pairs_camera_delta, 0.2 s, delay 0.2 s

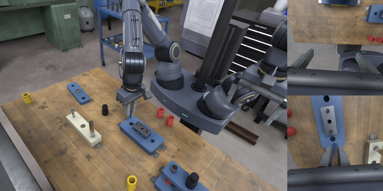R -56 64 736, -10 77 64, -71 39 -59, 19. L 313 41 533, -9 76 65, -70 -51 50, 110. Base. Camera 636, 9 -76 -64

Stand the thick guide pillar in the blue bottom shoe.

R: position x=+7 y=+17 z=+16 rotation rx=+0.1 ry=+0.2 rz=-0.3 grip=-19 | L: position x=-1 y=+0 z=+0 | base forward=+0 left=+0 turn_left=+0.0
